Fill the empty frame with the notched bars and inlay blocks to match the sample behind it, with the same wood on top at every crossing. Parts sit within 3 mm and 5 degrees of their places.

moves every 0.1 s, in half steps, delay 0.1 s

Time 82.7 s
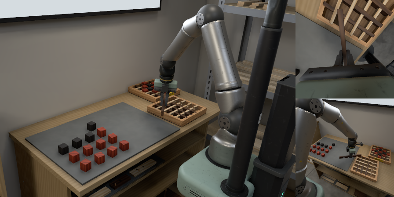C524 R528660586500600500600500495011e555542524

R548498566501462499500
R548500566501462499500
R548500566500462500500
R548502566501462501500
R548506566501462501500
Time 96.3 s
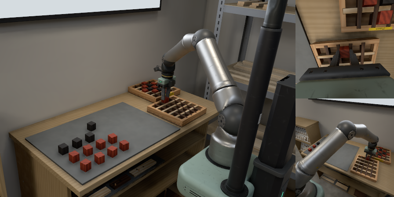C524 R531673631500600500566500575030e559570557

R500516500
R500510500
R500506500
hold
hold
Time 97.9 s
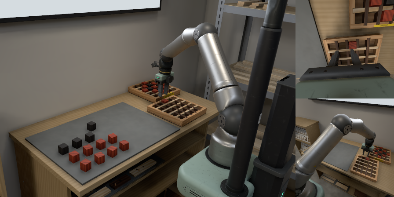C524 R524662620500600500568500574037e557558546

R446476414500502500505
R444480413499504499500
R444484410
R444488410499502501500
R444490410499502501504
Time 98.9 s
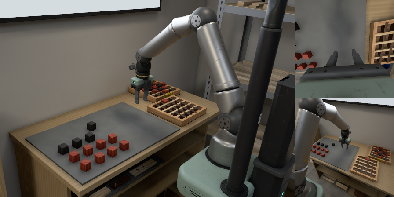C524 R495654573500600500572500570046e548543522

R443502412499502501503
R444504410499504501500
R444510410
R443512412500502500500
R449516417500502500500
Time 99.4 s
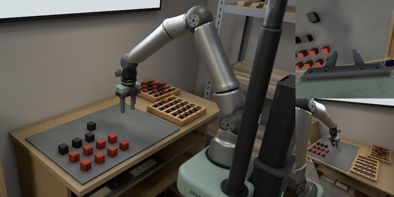C524 R478656546500600500574500567049e540542511

R453520424500502500500
R459526438500502500500
R470532453499502501500
R482538470499502501500
R492538488
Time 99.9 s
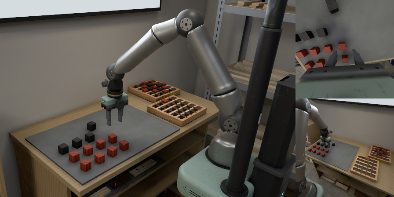C524 R467663529500600500575500566049e532546507

R499532499
R501520501
R500510500
hold
hold
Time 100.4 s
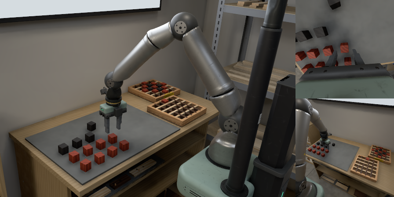C524 R466669528500600500576500566049e529548508

hold
R500514500
R499528501
R497532500
R500528500
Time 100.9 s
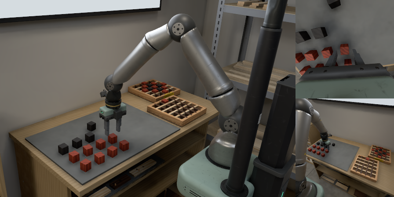C524 R466674528500600500575500566049e526550509

R500520500
R500514500
R500508500
hold
R500500500
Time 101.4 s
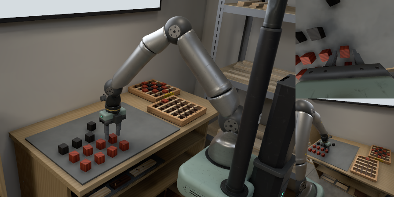C524 R466677528500600500575500566049e525552510

R500500500500500500460
R500500500500500500460
R500500500500500500463
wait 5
R500482500
R500462500
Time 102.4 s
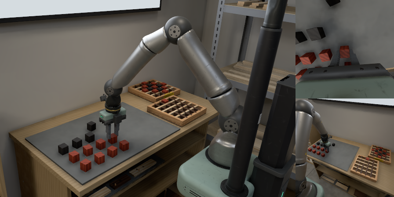C524 R466677528500600500575500566030e525551510

R503444503
R509434511
R528436537
R548446563500498500500
R560460577500496500500
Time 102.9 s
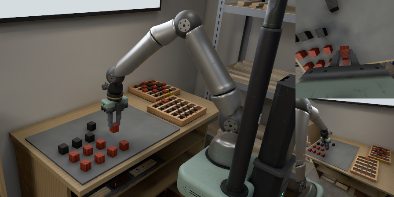C524 R469662532500600500575500566030e534545508

R563470580
R564478581500498497500
R564484584501496499500
R566488585500496500500e537496531
R567490584
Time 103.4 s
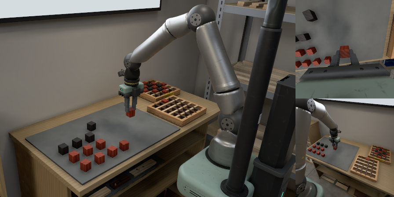C524 R488654556500600500573500568030e547541515

R566492585500498500500
R564492584501496499500
R566496585
R566498585500498500500
R566498585500498500500
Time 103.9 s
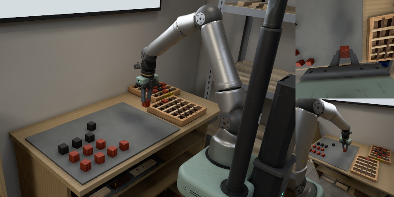C524 R506652580500600500571500570030e554542524

R567500584500496500500
R566502585
R566504585501498501500
R564506584
R567508584501496499500
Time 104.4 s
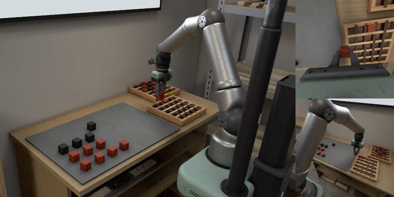C524 R524653603500600500569501572030e560548536

R567510584
R563514582500498500500
R558518576501498501500
R552522567
R542528552501498499500
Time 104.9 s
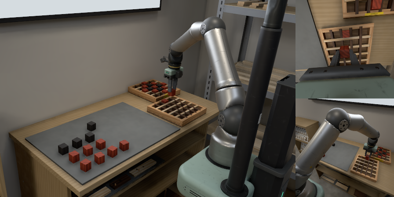C524 R541656625500600500567500574030e566558549

R530536538
R515538522500498500500
R505534507
R500526500
R500516500
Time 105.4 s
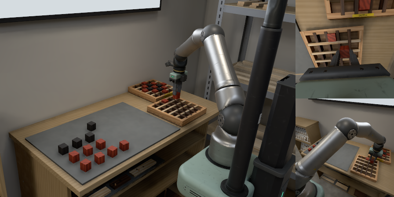C524 R547665632500600500566500575030e567564555

R500508500
hold
hold
hold
R500506500
R500512500
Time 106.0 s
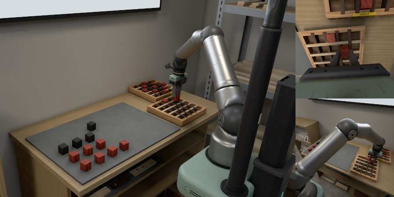C524 R547667632500600500566500575030e567565556

R500516500
R500514500
R500514500
R500514500
R500516500
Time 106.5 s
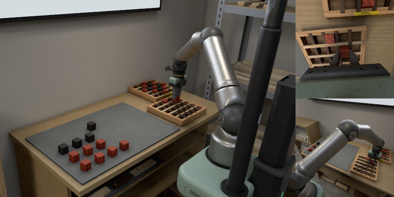C524 R547671632500600500566500575030e566567557

R500518500
R500518500
R500516500
R500510500
R500506500
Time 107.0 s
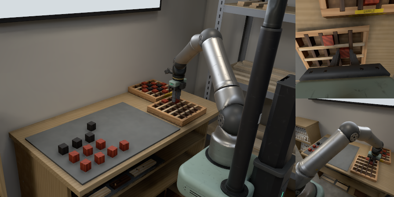C524 R547676632500600500566500575030e566569558

hold
hold
hold
R500500500500500500510
R500500500500500500504
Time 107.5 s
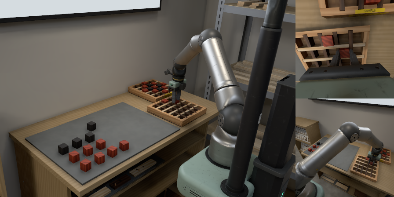C524 R547676632500600500566500575034e566569558

R499492499
R499476499
R490458493
R477448484
R456446468500498500503
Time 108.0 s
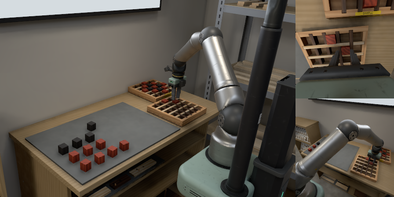C524 R544668630500600500566500575034e565564555

R436452454
R424462446500498500500
R420470442500496500500
R417476440500496500504
R416480438
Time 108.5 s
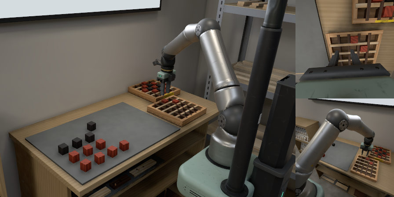C524 R526659617500600500564500576041e559557546

R416484438500498500500
R416486438
R416490438497498500504
R416492438497496500500
R414494440
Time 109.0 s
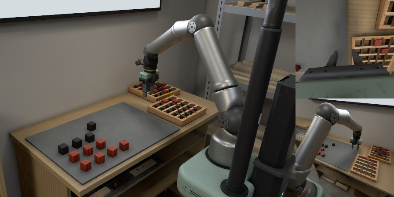C524 R503655600500600500563500578045e550552537

R416494438500498500500
R416498438500498500503
R416498438500496500500
R414500437e465510484
R414504437500498500500
